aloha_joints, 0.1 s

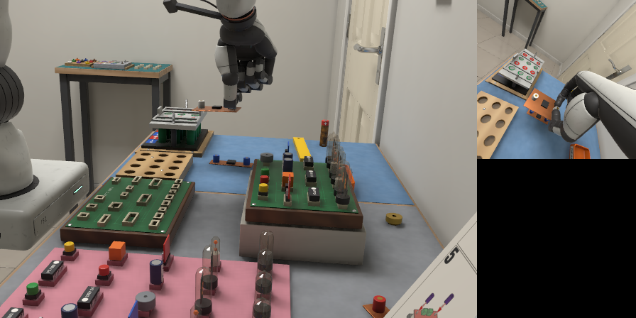R joints -1 4 109 17 80 -122, 516 138 123, 1 -1 -100, 11 99 -1, 0, tips 24 51 154, 26 80 157, 9 64 90, -14 60 80, -31 59 72. Torso joints 366. Base. Camera 609 -862 338, -8 95 -31, 100 9 4
[-0.009, 0.070, 1.894, 0.300, 1.391, -2.127, 0.00, 0.024, 0.051, 0.154, 0.026, 0.080, 0.157, 0.009, 0.064, 0.090, -0.014, 0.060, 0.080, -0.031, 0.059, 0.072, 0.366, 0.000, 0.000, 0.000]

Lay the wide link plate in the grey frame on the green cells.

[-0.105, 0.007, 1.962, 0.324, 1.350, -2.065, 0.00, 0.027, 0.068, 0.146, 0.029, 0.064, 0.147, 0.009, 0.063, 0.090, -0.014, 0.061, 0.079, -0.031, 0.059, 0.072, 0.366, 0.000, 0.000, 0.000]
